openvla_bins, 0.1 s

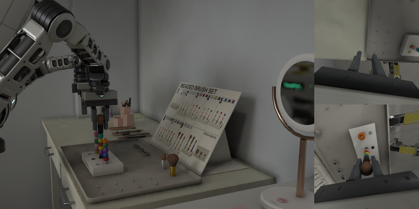R -192 74 1133, 0 99 15, -91 6 -41, 26. L -300 25 1376, 1 99 16, 24 15 -96, 30. Base. Camera 1147, 0 -99 -16

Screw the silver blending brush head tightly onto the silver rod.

128 128 128 129 127 127 83 128 128 128 128 128 128 69 128 128 128
